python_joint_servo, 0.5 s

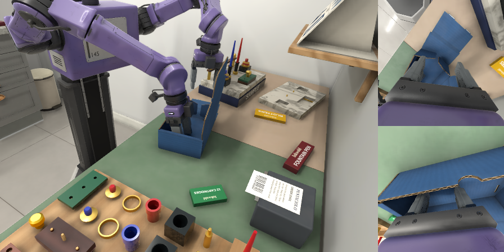R joints 120 12 43 84 -46 -55 50, 589 -57 18, 24 9 -97, -33 94 0, 60. L joints 124 29 59 90 -31 -92 34, 526 120 121, -1 -4 -100, 69 73 -3, 74. Torso joints 682. Base. Camera 951 -530 466, -49 67 -57, 77 63 8
right.servo_j([2.095, 0.201, 0.754, 1.472, -0.802, -0.953, 0.869])
right.gripper.move(0.060)
left.servo_j([2.161, 0.505, 1.023, 1.577, -0.542, -1.602, 0.587])
left.gripper.move(0.074)
torso.move(0.682)
base.move(0.000, 0.000, 0.000)

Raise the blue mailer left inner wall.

right.servo_j([1.977, 0.167, 0.773, 1.253, -0.750, -1.005, 0.749])
left.servo_j([2.252, 0.513, 0.823, 1.546, -0.481, -1.454, 1.180])
left.gripper.move(0.060)
torso.move(0.681)
